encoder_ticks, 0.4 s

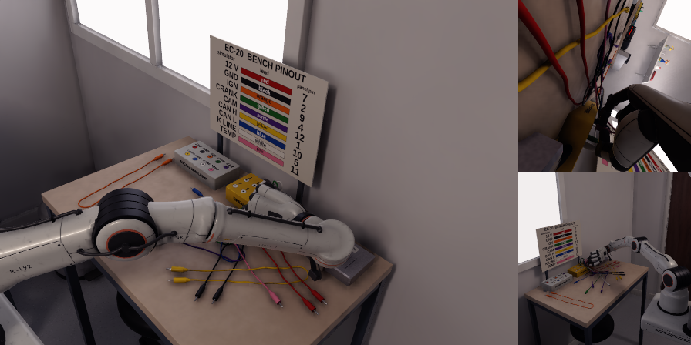R joints 35 68 44 -61 -131 32, 779 -169 75, 77 58 -25, -60 80 2, 0, tips 24 55 154, 34 80 158, 9 64 89, -15 61 80, -31 59 73. Torso joints 441. Base. Camera 54 -709 778, 64 52 -57, 66 -75 6
2445,2820,2545,1360,559,2407,0,24,55,154,34,80,158,9,64,89,-15,61,80,-31,59,73,441,0,0,2048

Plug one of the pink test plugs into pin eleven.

2446,2830,2533,1360,557,2411,0,29,80,140,31,54,141,9,64,90,-15,61,79,-31,59,73,441,0,0,2048
